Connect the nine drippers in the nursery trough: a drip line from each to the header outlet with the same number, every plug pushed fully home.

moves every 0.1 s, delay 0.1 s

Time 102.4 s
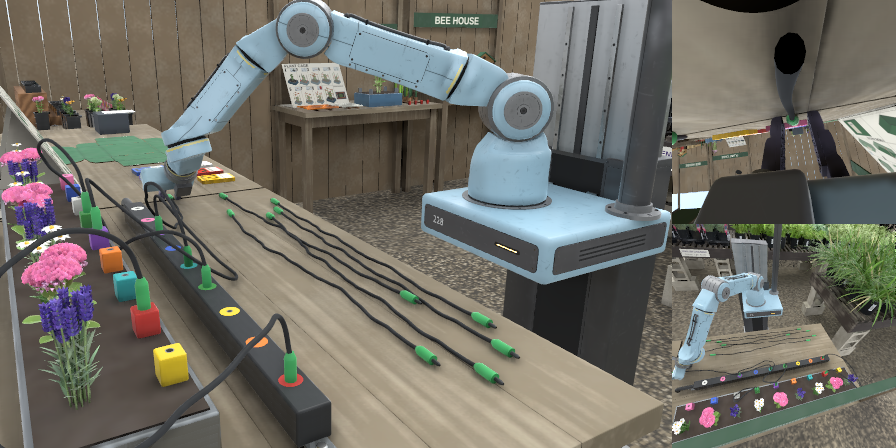C518 R408586570467572561412500452024e485495528

R500501500500500500476
hold
hold
hold
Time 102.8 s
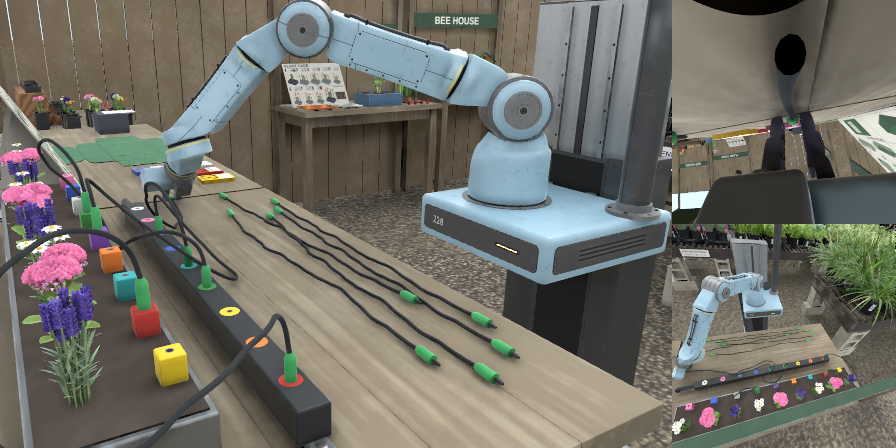C518 R408586570467572561412500452012e486495527

hold
hold
hold
hold
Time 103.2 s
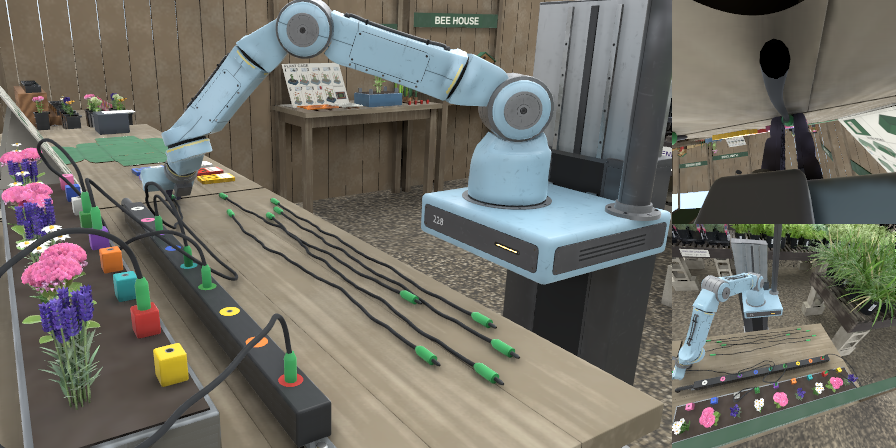C518 R408586570467572561412500452010e486495527

R500493499
R501482497499500500500
R503462491497503499500
R505448486494507497500
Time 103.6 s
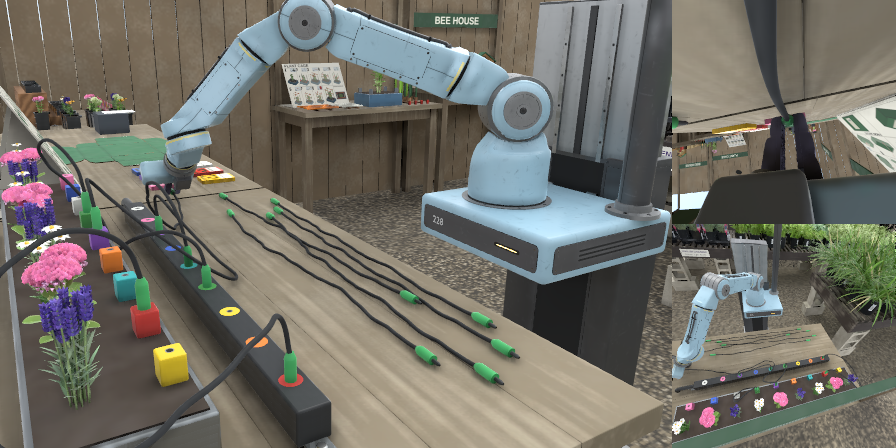C518 R409581569467572561412500453010e487492528

R506440482491510495500
R508441480489511495500
R508442475488512495500
R510445471487513496500
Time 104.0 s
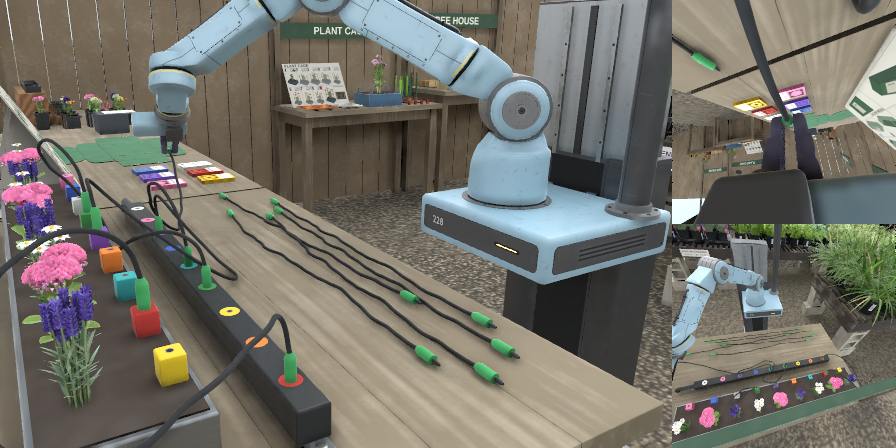C518 R411555561480582554406500466010e494478530

R511452462486514496500
R514461453485515496500
R515474444485515497500
R517485438485515498500
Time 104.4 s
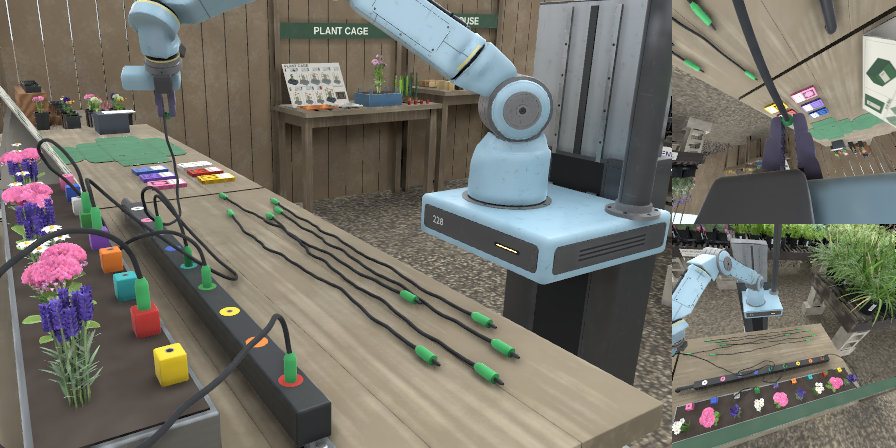C518 R417536543495592538401500487010e499470527

R517494436484515499500e507491489
R517499434484516500500e507492491
R516500436484516501500
R516501433483516503500
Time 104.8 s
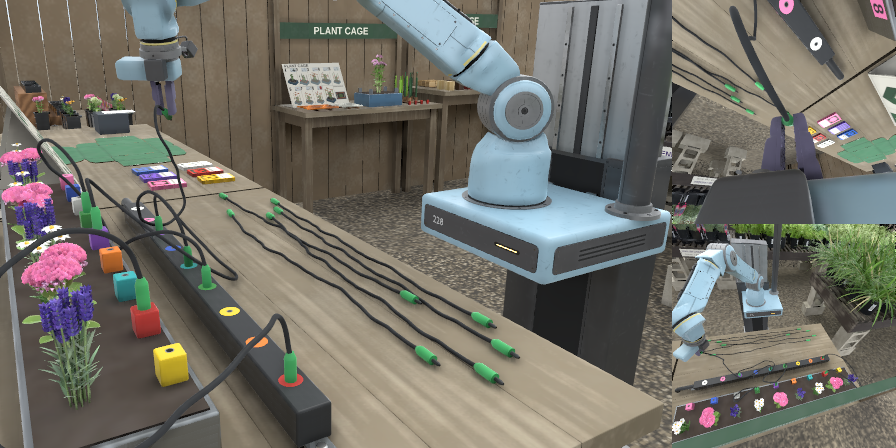C518 R424533515502599516401500511010e502466521

R516500435483516504500
R516500435483516504500
R515500435484516505500
R514500436485516506500
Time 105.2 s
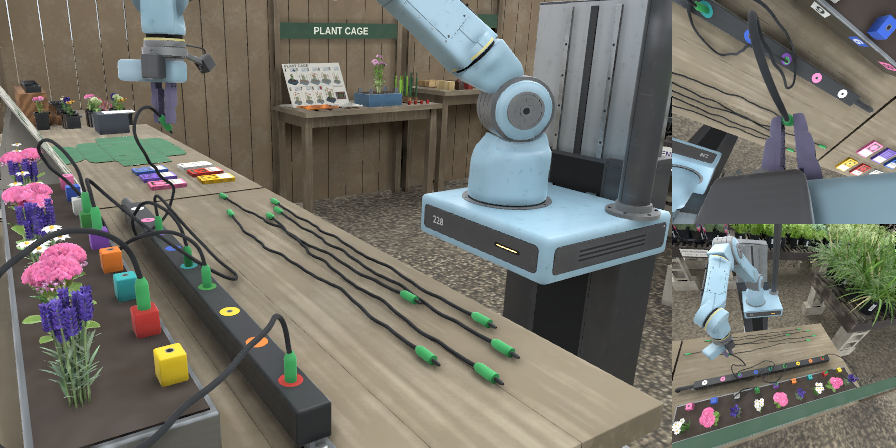C518 R431534486497600491406500535010e507460517

R514498435485516507500
R514499436486516508500
R514499436487515509500
R514499438488515509500
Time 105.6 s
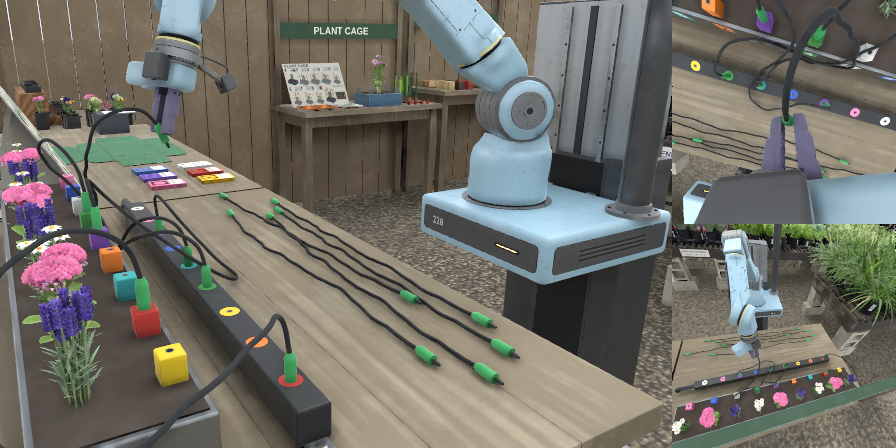C518 R438533458482595473417500556010e513455509

R514498437488515510500
R513498438489514510500
R513498441490513510500
R512499445491512509500
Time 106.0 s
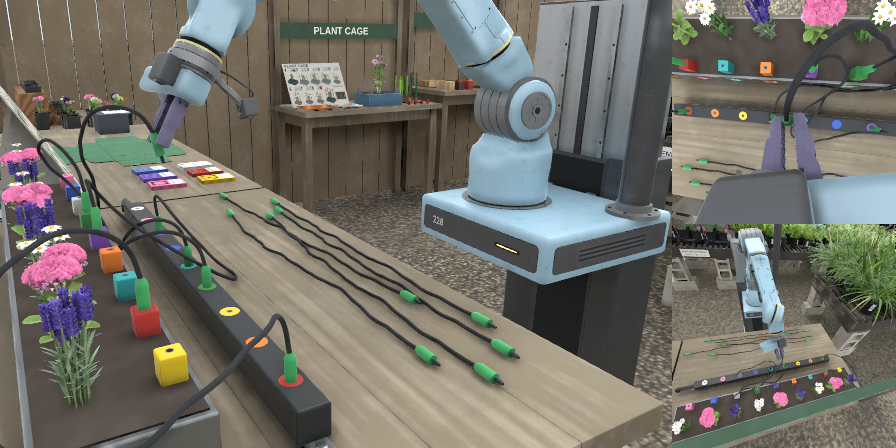C518 R444533430461585464431500573010e521453495

R510500446493511509500e521508454
R509504445494511509500e521514451
R504513446494510508500e519523447
R497526448495509507500
